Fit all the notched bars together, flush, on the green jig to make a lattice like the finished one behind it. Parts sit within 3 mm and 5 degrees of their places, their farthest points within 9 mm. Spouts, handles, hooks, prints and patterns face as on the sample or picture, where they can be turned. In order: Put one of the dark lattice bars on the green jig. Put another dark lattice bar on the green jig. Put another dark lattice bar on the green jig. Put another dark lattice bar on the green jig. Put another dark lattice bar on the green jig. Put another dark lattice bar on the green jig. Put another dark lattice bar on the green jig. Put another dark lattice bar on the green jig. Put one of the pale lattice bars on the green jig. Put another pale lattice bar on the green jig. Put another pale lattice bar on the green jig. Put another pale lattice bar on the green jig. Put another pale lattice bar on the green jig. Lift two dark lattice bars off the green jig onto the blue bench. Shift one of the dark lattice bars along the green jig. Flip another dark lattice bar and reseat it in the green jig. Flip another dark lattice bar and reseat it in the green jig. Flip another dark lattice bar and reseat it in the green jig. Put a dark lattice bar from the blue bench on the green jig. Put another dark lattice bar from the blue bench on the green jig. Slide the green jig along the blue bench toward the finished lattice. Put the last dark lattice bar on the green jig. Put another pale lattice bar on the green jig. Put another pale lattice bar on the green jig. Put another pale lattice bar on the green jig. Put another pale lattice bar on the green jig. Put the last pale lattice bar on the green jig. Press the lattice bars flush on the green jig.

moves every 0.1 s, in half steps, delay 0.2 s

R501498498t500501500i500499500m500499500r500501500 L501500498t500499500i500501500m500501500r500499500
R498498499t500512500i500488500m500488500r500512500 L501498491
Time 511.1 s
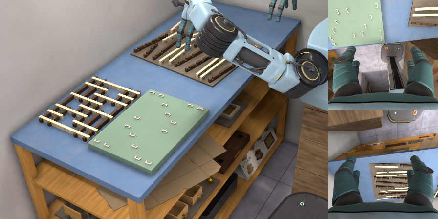C537 R605716688499600500434499425112t519434631i519566631m481566631r481434631e681675687 L514701615500600500566500575112t519566631i519434631m481434631r481566631e526660540

R495498504 L503500481
R491500506t500511500i500489500m500489500r500511500 L505498456
R490500508t500510499i500490499m500490499r500510499 L508500429
R492498505t500511500i500490500m500490500r500510500 L509498397
Rt500511500i500489500m500489500r500511500 L511500372
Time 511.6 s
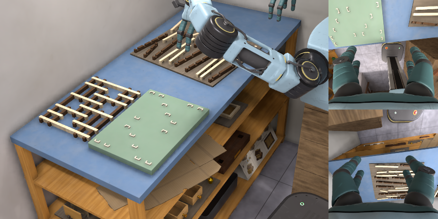C537 R604716689500600499434499425093t519446631i519555632m481555632r481445632e680674687 L514701613500600500566500575112t519565631i519435631m481435631r481565631e526660538

R498498499t500512500i500489500m500489500r500511500 L513498357
Rt500512500i500489500m500489500r500511500 L516500349
Rt500512500i500489500m500489500r500511500 L514500352
Rt500512500i500489500m500489500r500511500 L513500361
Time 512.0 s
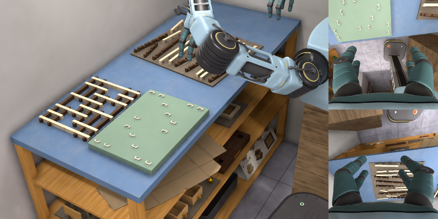C537 R603716689500600499434499425069t519459631i519543631m481543631r481457631e679674688 L515701595500600501566500575112t519565631i519435631m481435631r481565631e525664521

Rt500512500i500488500m500488500r500512500 L511500379
Rt500512500i500488500m500488500r500512500 L511500398
Rt500506500i500487500m500487500r500513500 L509500423
Rt500505500i500494500m500494500r500506500 L507500445
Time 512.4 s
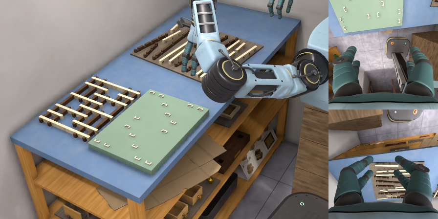C537 R603716689500600499434499425042t519473631i519531632m481531632r481469632e679674688 L517701574500600501566499575112t519565631i519435631m481435631r481565631e528674503

Ri500494500m500494500r500506500 L505500466
Rt500505499i500495498m500495498r500505498
Rt500507497i500489496m500489496r500511496
Rt500499500i500499500m500499500r500501500 L502498497
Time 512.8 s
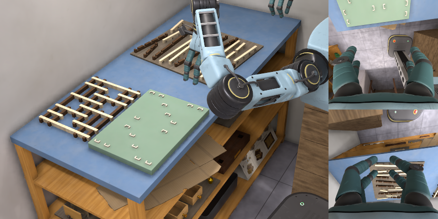C537 R603716689500600500434499425023t519481631i519521632m481521632r481479632e679674688 L518701564500600501566500575112t519565631i519435631m481435631r481565631e531680496

Rt500498501
hold
hold
hold
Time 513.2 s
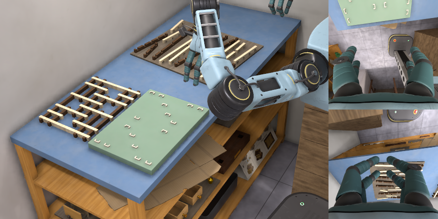C537 R603716689500600500434499425016t519483631i519516630m481516630r481484630e679674688 L518701563500600500566500575112t519565631i519435631m481435631r481565631e531681495

hold
R504498498 L504498498
hold
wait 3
B500500501
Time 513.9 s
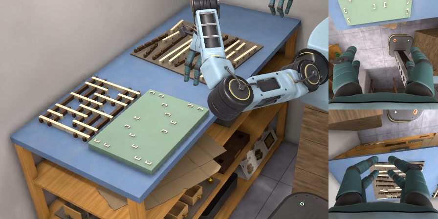C537 R603716689500600500434499425019t519482631i519518631m481518631r481482631e679674688 L518701563500600500566500575112t519565631i519435631m481435631r481565631e531681495

B503503509
B508508522
B513513538
B518518552
B521522563
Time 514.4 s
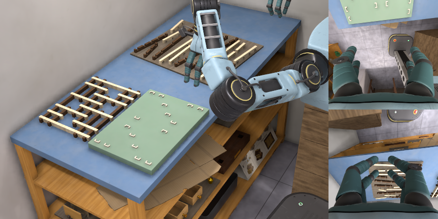C537 R599716689499600499436499423019t519482631i519518631m481518631r481482631e674674689 L518701560500600500564500577112t519565631i519435631m481435631r481565631e531680493

B524525570
B525527574
B525527576
B524526574
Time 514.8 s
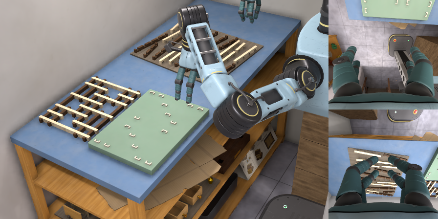C537 R566716679500600499450499413019t519482631i519518631m481518631r481482631e641674692 L508701538500600500550500587112t519565631i519435631m481435631r481565631e534680474

B522524568
B519521558
B515517547
B511511533
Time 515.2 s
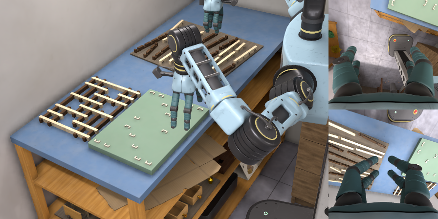C537 R530716659500600500470500405019t519482631i519518631m481518631r481482631e600674688 L503701509500600500530500595112t519565631i519435631m481435631r481565631e541681452

B506506517
B502500509
B501495515
B502490530
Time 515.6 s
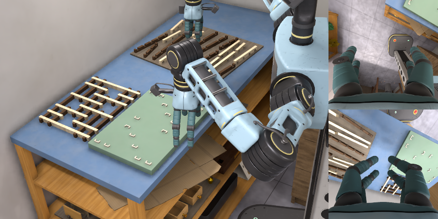C537 R514716646500600500480500402019t519482631i519518631m481518631r481482631e581674683 L502701494500600500520500598112t519565631i519435631m481435631r481565631e547681442

B504486545
B505482557
B506479567
B506477573
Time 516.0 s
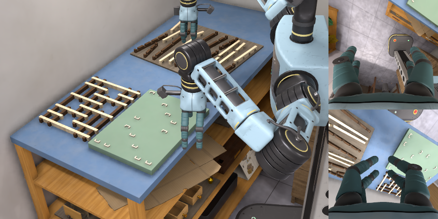C537 R508716643500600499487499401019t519482631i519518631m481518631r481482631e572674684 L508701491500600500513500599112t519565631i519435631m481435631r481565631e556680442

B507477576
B507478574
B506479570
B505481562
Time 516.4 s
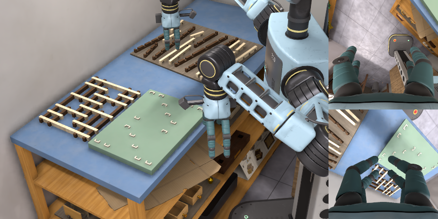C537 R492716632500600499508499400019t519482631i519518631m481518631r481482631e546674684 L523701482500600500492500600112t519565631i519435631m481435631r481565631e579681444

B504484551
B503489537
B501493522
hold
